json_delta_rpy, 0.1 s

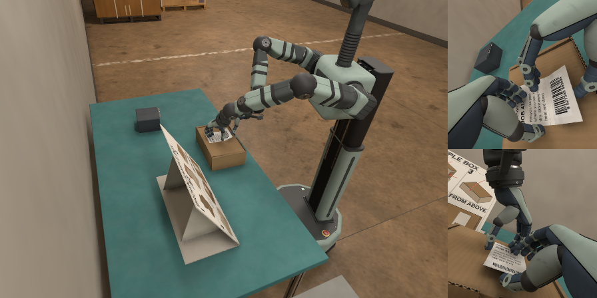R 565 30 101, 51 46 -72, 84 -9 54, 42, tips 13 7 104, 17 62 105, 3 62 105, -11 62 102. L 609 60 90, -10 -1 -100, -67 74 6, 50, tips 12 -8 105, 18 -71 105, 4 -72 105, -10 -71 102. Base. Camera 780 1086 854, -15 -76 -63, -99 16 5

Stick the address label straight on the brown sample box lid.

{"right": {"position": {"x": -0.8, "y": -0.1, "z": -0.1}, "grip": 0.42, "thumb": {"thumb_x": -0.4, "thumb_y": 1.6, "thumb_z": -0.1}}, "left": {"position": {"x": 0.4, "y": 0.0, "z": -0.3}, "grip": 0.67}}
